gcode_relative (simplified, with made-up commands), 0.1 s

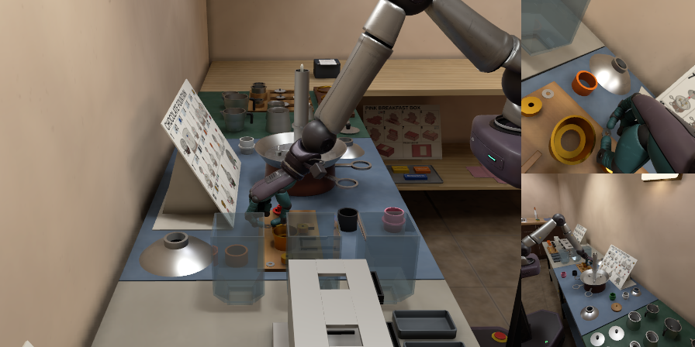R 640 79 32, 3 1 -100, 98 17 3, 5, tips 18 32 107, 18 60 109, 7 44 69, -10 41 61, -21 40 55. Base. Camera 658 1208 642, 0 -92 -39, -100 1 -1

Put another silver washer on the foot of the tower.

G91 G1 X-4.4 Y-5.0 Z16.7 A0.0 B0.0 C0.0 S1.3
